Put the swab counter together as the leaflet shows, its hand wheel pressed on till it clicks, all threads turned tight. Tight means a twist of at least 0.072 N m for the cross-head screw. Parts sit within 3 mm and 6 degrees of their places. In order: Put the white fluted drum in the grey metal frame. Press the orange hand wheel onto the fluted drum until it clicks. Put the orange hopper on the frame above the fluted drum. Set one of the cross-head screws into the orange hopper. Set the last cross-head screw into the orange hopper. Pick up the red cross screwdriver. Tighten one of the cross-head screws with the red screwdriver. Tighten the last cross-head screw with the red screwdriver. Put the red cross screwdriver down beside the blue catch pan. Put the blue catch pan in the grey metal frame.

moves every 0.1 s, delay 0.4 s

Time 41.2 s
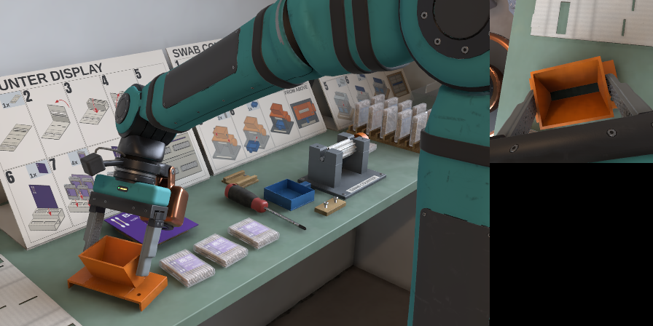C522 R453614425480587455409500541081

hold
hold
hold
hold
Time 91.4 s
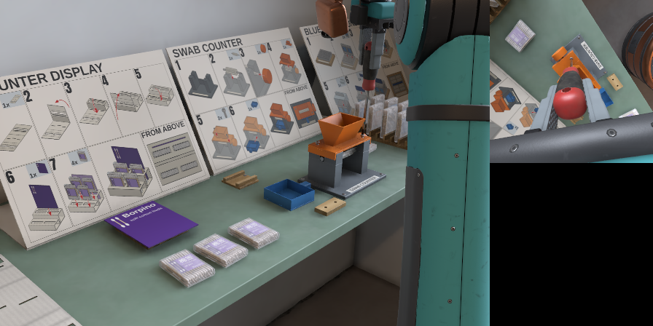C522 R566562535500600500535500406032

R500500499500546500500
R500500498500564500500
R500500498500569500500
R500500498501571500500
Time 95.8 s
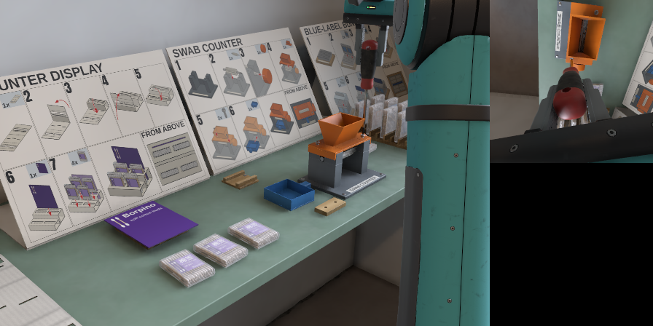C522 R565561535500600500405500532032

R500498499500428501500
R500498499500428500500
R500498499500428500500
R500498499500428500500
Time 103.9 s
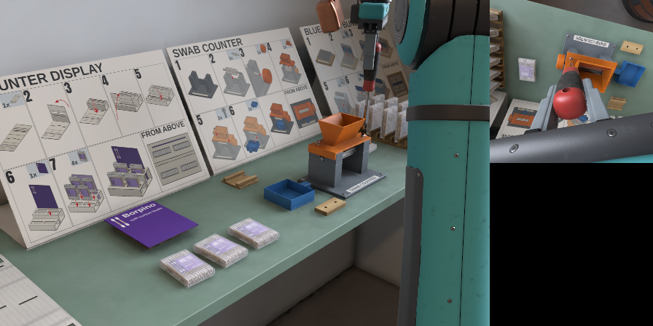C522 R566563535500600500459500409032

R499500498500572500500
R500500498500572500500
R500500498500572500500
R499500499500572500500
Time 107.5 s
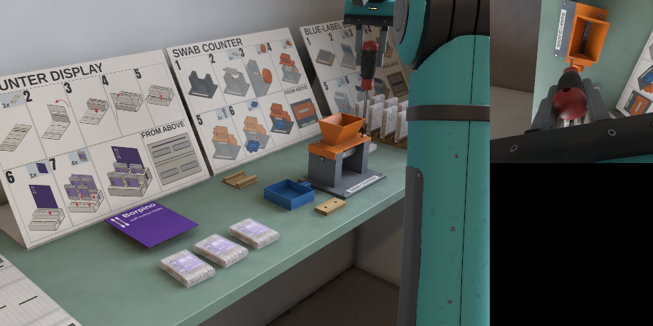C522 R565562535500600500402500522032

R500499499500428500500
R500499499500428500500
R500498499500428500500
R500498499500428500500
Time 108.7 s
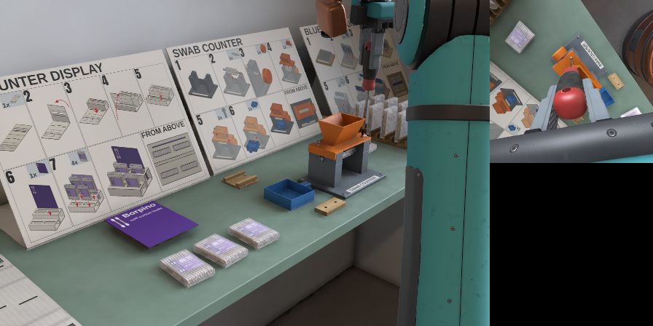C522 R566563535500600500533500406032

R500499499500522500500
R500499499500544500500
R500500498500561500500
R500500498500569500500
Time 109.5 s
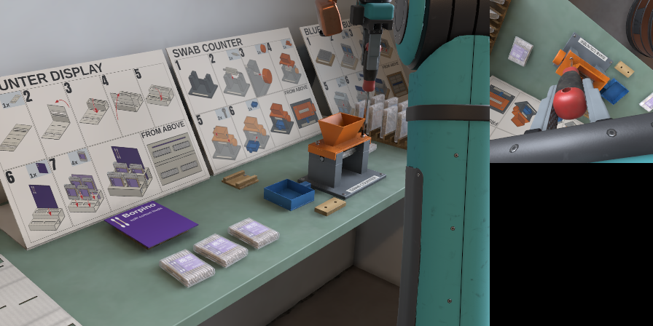C522 R566563535500600500497500400032

R499500498500572499500
R499500498500572499500
R499500498500572500500
R500500498500572500500
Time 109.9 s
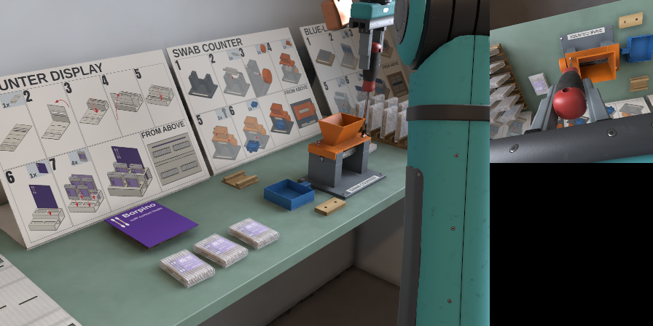C522 R566563535500600500426500433032

R500500498500572500500
R499500499500572500500
R499500499500572500500
R499500499500572500500
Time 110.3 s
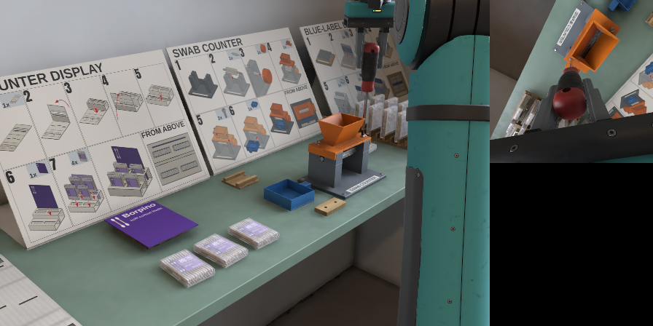C522 R565563535500600500400500508032

R499500499500572500500
R499500499500572500500
R500500499500573500500
R500500499500573500500
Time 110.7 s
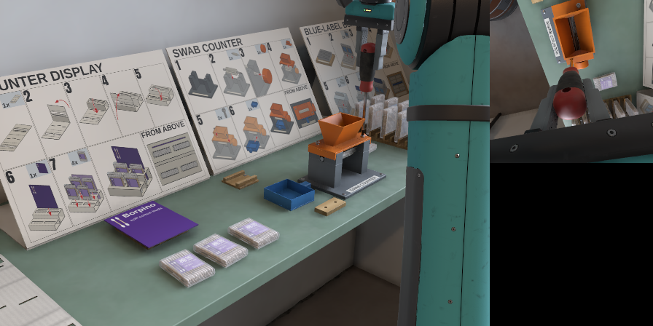C522 R565563535500600500429500571032

R500500499500572500500
R500500499500572500500
R500500499500572500500
R500499499500571500500
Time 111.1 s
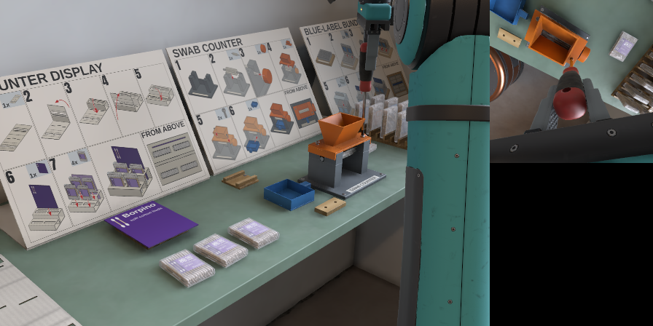C522 R565563535500600500513500599032

R500497499500554500500
R500495499500530500500
R500494498500494500500
R500494498500462500500
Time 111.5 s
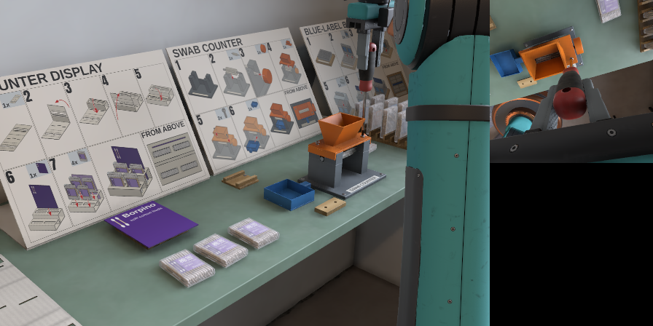C522 R565563535500600500581500558032

R500496498500440500500
R500498498500430500500
R500499498500427500500
R500498498500426500500
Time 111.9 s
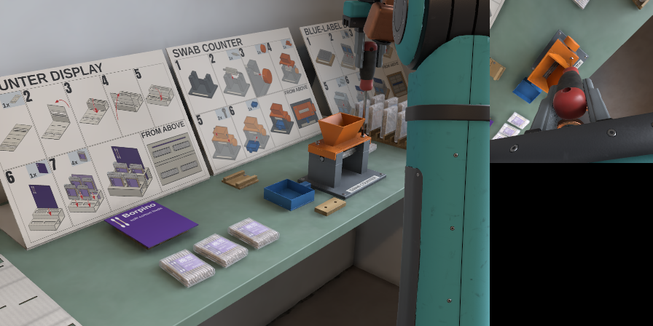C522 R565562535500600500598500520032

R500498498500426500500
R500498498500426500500
R500498498501426500500
R500498498501426500500
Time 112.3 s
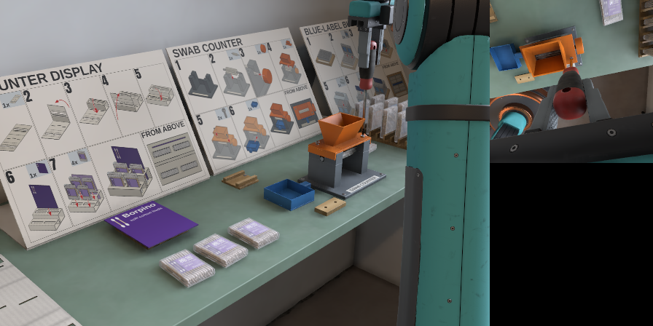C522 R565562535500600500561500579032

R500498498501426500500
R500498499500426500500
R500498499500426500500
R500498499500426500500
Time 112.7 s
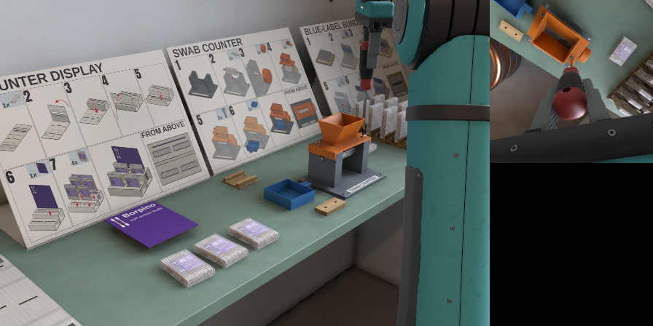C522 R565562535500600500483500598032

R500498498500426500500
R500498498500427500500
R500500499500444500500
R500503499500467501500
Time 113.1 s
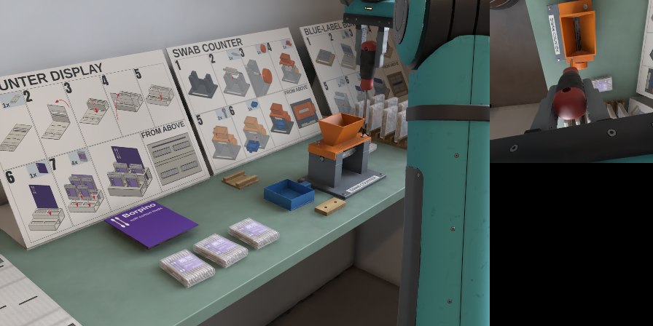C522 R565562535500600500415500553032

R500503499
hold
R500500498500499500500
hold
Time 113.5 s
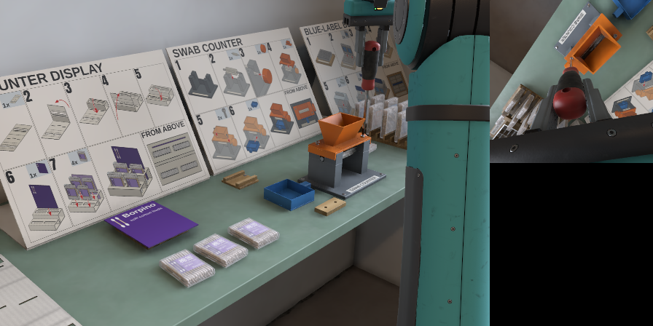C522 R565562535501600500403501477032

hold
R500500499500522500500
R500501499500545500500
R500501499500563500500
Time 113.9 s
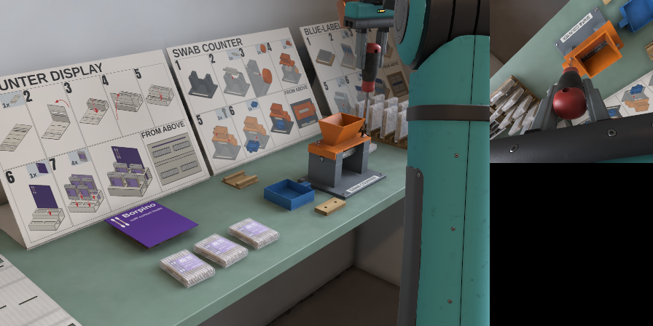C522 R566563535500600500406500465032

R499501498500569500500
R499501498500571500500
R499501499500571500500
R499501499500572500500
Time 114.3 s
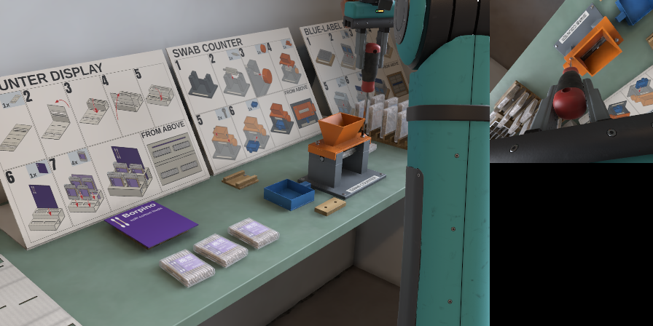C522 R566563535500600500401500483032

R499501499499572500500
R499501499500572500500
R500501499500572500500
R500501499500572500500
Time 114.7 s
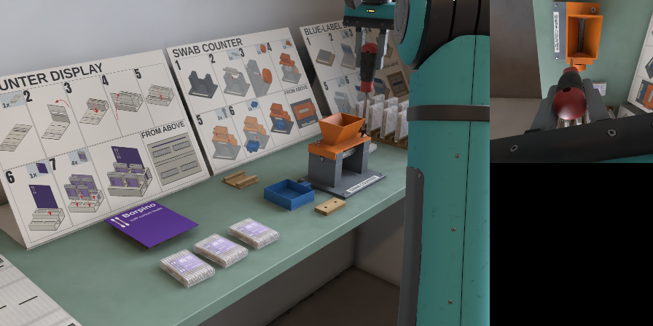C522 R565563535500600501418500557032

R500501499500573500500
R500501499500572500500
R500501499500556500500
R500501499500534500500
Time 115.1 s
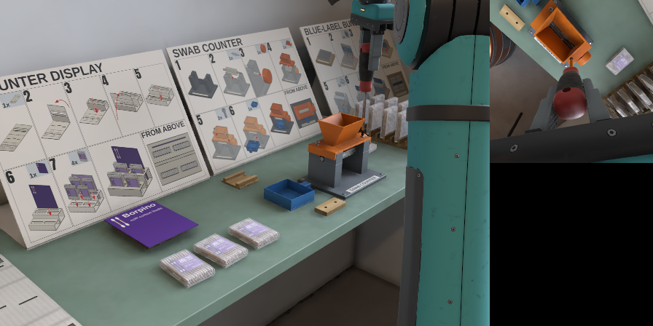C522 R565563535500600500483500599032

hold
hold
hold
hold
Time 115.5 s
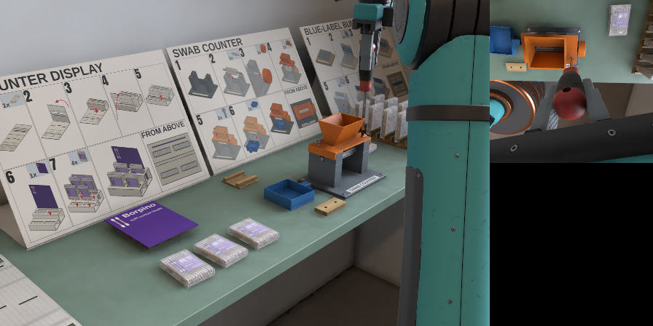C522 R565563535500600500555499584032

R500494499
R500485499
R500470499
R499454497501499500500
R496444495502484500500
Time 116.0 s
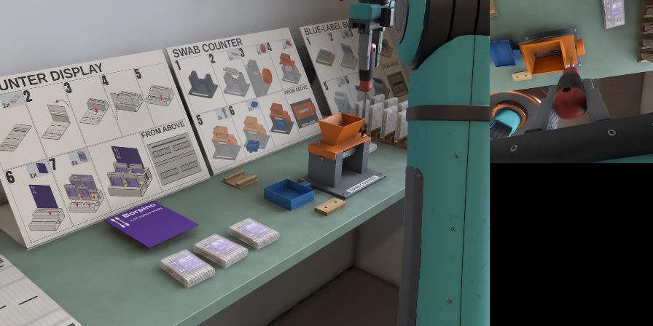C522 R565563535500600500564500577032

R493458494501466500500
R490480497500448500500
R488490496500438500500
R487494493500433500500
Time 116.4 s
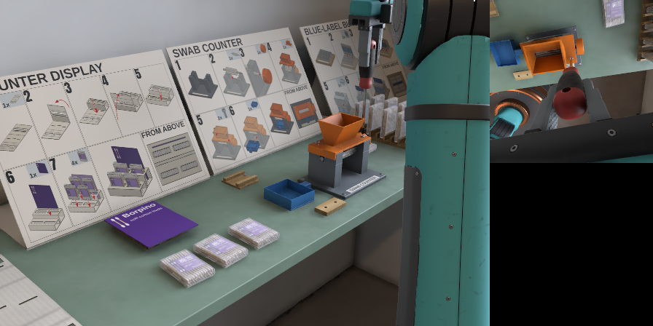C522 R565558535500600499565500576032

R486496492500431500500
R486497492500430500500
R487497493501429500500
R487497493501429500500
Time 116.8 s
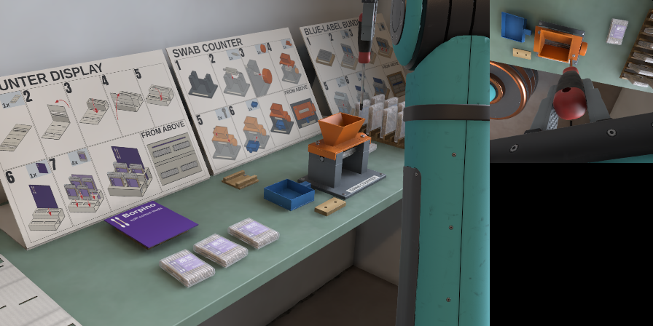C522 R563547534500600500523500597032

R487497492501429500500
R486497492500430500500
R486497492500430500500
R486498493500430500500
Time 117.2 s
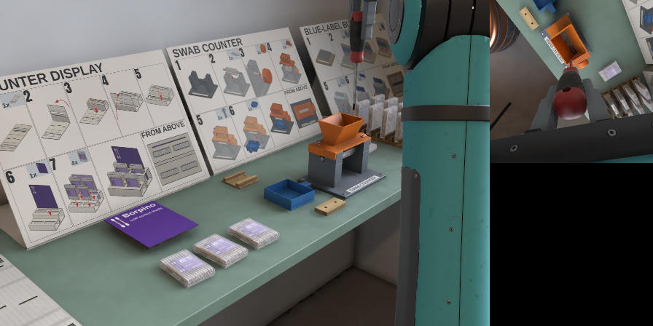C522 R558547532500600500447500585032

R487498493500429500500
R487497493500429500500
R487497492500429500500
R486497492500430500500
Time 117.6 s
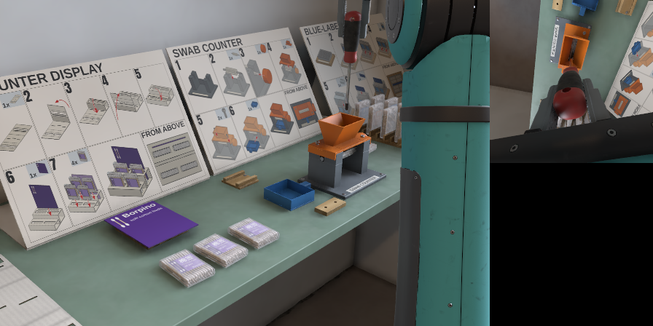C522 R554546530500600500402500522032

R486497492500430500500
R487497493500430500500
R487497493500429500500
R487497493500429500500
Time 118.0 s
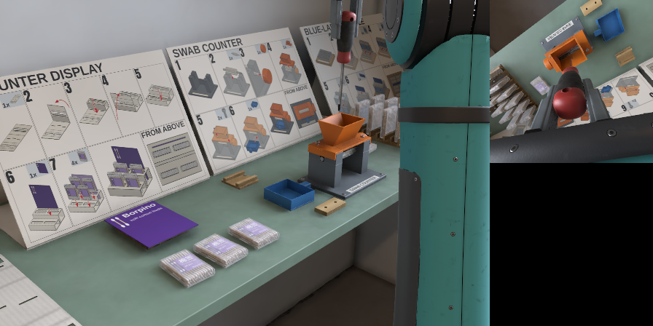C522 R550546528500600500411500454032

R486497492500430500500
R486499493500431500500
R487503493499435499500
R490517494500448499500
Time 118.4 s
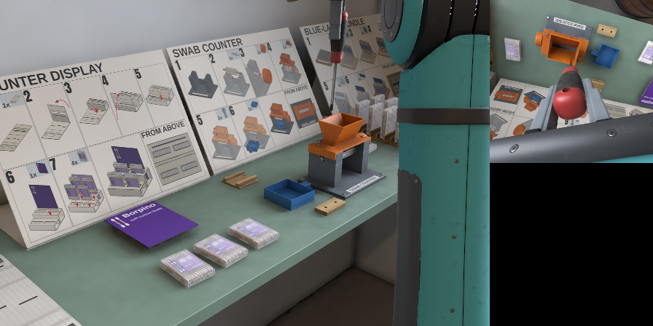C522 R546546526500600501480501402032

R493531496500465500500
R497538497500481500500
R499536498
R500524498
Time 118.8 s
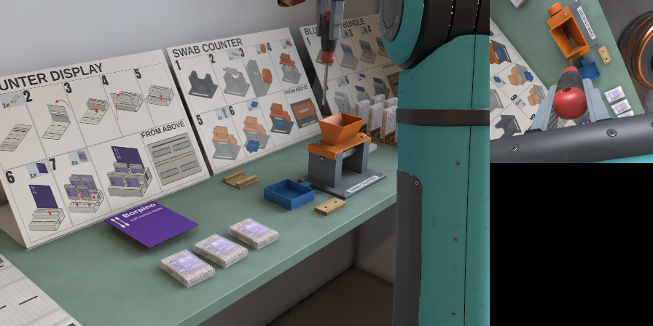C522 R541546524500600501555501417032

hold
hold
hold
hold
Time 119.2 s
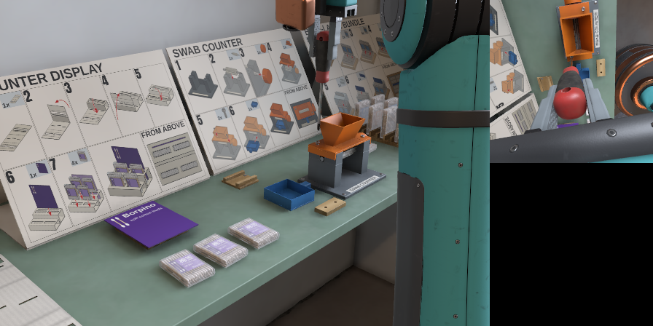C522 R540557523500600500578500437032

R499500498
R499502498500499500500
R499504498
R500505498
hold
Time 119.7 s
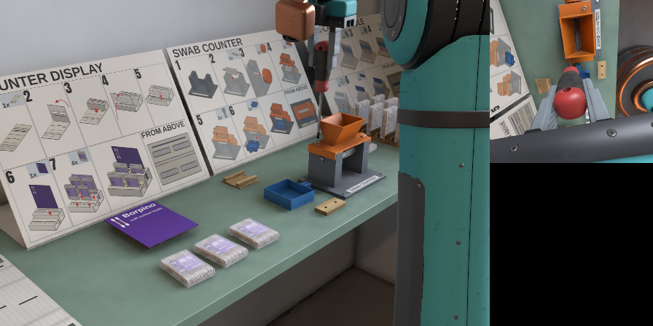C522 R540560523500600500578500438032

hold
hold
R500500499500523500500
R500501499500545500500
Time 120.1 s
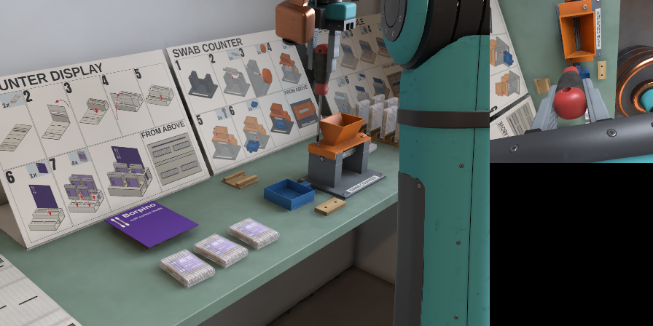C522 R539562523500600500579500439032

R500501499500563500500
R500501498500569500500
R500501498500571500500
R500501498501572500500
